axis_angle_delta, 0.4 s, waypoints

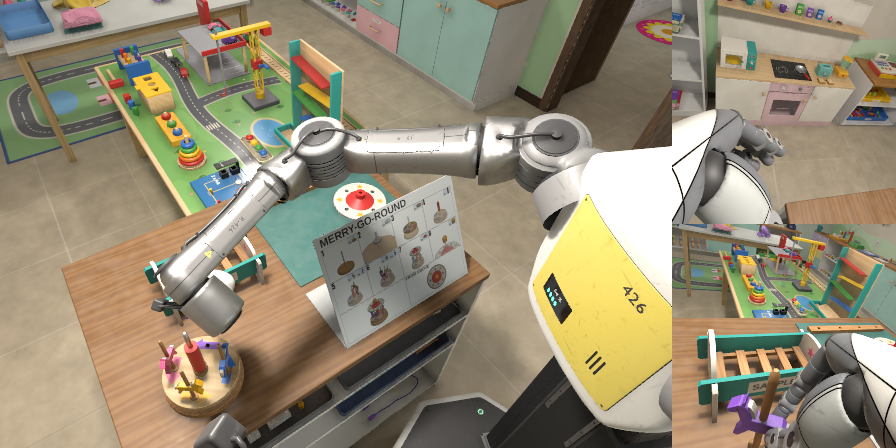R 711 -269 202, 33 -8 -94, -22 -98 1, 0, tips 16 38 134, 18 60 136, 7 48 68, -11 46 61. L 658 140 558, 13 -73 -67, -86 -42 30, 104, tips 9 10 133, 25 -112 135, 7 -113 135, -11 -113 131. Base. Camera 540 265 1009, -13 -67 -73, -99 16 3

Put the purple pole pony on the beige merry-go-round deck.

right position: 0.7 0.8 -7.2; rotation: 0.16 -0.77 -0.62 0.8; gripper: 0.0; thumb: 0.5 1.5 -0.5; index: 0.1 -1.4 -0.5; ring: 0.0 -0.1 0.1
left position: 0.0 -0.1 0.0; rotation: 0.23 -0.71 -0.67 0.1
base: 0.0 0.0 0.0
